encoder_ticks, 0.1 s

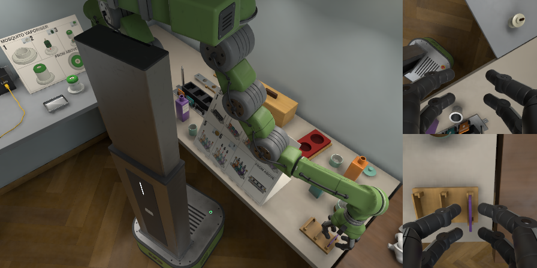R joints 94 26 2 67 140 117 151, 45 -687 74, 0 1 -100, -26 -97 0, 21, tips 18 -18 146, 18 18 147, -18 18 146, -18 -18 146. L joints 72 -46 85 78 111 158 -99, 174 482 244, 0 0 -100, 75 67 0, 39, tips 18 28 147, 18 -28 147, -18 -28 147, -18 27 147. Torso joints 831. Base. Camera -528 -538 1039, 54 38 -75, 57 -82 -1
3118,2341,2074,2811,3645,3384,3770,21,18,-18,146,18,18,147,-18,18,146,-18,-18,146,2864,1520,3014,2934,3313,3845,925,39,18,28,147,18,-28,147,-18,-28,147,-18,27,147,831,0,0,2048

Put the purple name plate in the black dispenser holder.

3118,2351,2057,2790,3671,3338,3798,21,18,-18,146,18,18,147,-18,18,146,-18,-18,146,2864,1520,3014,2934,3313,3845,925,40,18,28,147,18,-28,147,-18,-28,147,-18,27,147,831,0,0,2048
